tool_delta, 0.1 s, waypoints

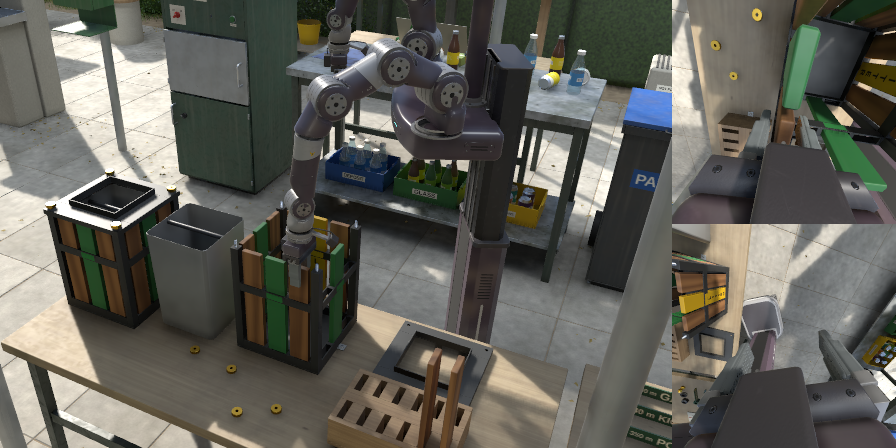R 22 705 2002, 0 100 0, -1 0 100, 94. L -74 1010 1408, 0 100 0, 44 0 90, 37. Base. Camera 1323, 1 51 86, 100 -2 0

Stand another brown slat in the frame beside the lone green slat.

R500500500500500500500 L500500463500500500500 B500500500
